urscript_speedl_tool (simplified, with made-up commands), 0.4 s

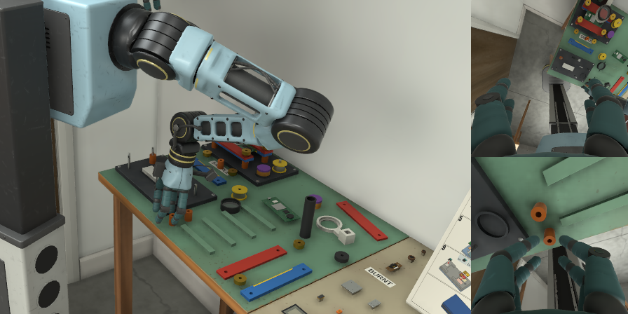R -101 727 1137, -21 98 -6, 26 0 -96, 28, tips 19 -22 131, 19 22 131, -19 22 131, -19 -22 131. L -231 321 1450, 0 100 0, 86 0 -50, 112, tips 19 66 131, 19 -66 131, -19 -66 131, -19 66 131. Base. Camera 759, 4 45 89, 100 -8 0

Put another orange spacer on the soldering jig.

right: speedl(in_tool([0.000, 0.001, 0.005, 0.00, 0.00, 0.00]), a=5)
right: rq_move(191)
right: set_thumb([0.000, 0.000, 0.000])
right: set_index([0.000, 0.000, 0.000])
right: set_middle([0.000, 0.000, 0.000])
right: set_ring([0.000, 0.000, 0.000])
left: speedl(in_tool([0.000, 0.000, 0.000, 0.00, 0.00, 0.00]), a=5)
left: rq_move(0)
left: set_thumb([0.000, 0.000, 0.000])
left: set_index([0.000, 0.000, 0.000])
left: set_middle([0.000, 0.000, 0.000])
left: set_ring([0.000, 0.000, 0.000])
set_base([0.000, 0.000, 0.000])
